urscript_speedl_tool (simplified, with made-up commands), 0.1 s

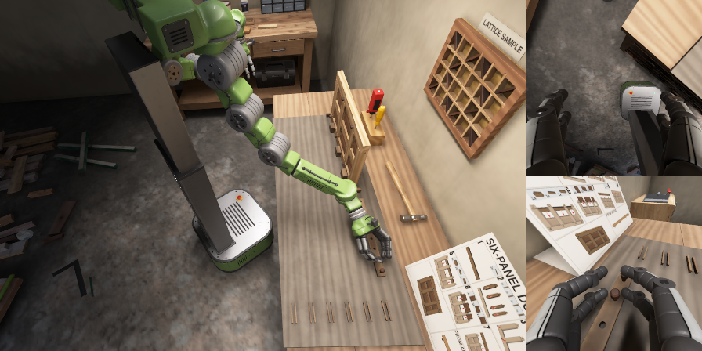R 343 925 347, 40 42 -81, -89 -1 -45, 17, tips 18 -17 147, 18 17 147, -18 18 147, -18 -18 146. L -165 758 1340, 0 100 0, 58 0 -81, 126, tips 18 74 147, 18 -74 147, -18 -74 147, -18 74 147. Base. Camera 989, -6 78 62, 100 8 0

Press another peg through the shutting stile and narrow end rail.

right: speedl(in_tool([0.000, 0.000, 0.000, 0.00, 0.00, 0.00]), a=5)
right: rq_move(239)
right: set_thumb([0.000, 0.013, 0.000])
right: set_index([0.000, -0.011, 0.000])
right: set_middle([0.000, -0.011, 0.000])
right: set_ring([0.000, 0.012, 0.000])
left: speedl(in_tool([0.000, 0.000, 0.000, 0.00, 0.00, 0.00]), a=5)
left: rq_move(0)
left: set_thumb([0.000, 0.000, 0.000])
left: set_index([0.000, 0.000, 0.000])
left: set_middle([0.000, 0.000, 0.000])
left: set_ring([0.000, 0.000, 0.000])
set_base([0.000, 0.000, 0.00])
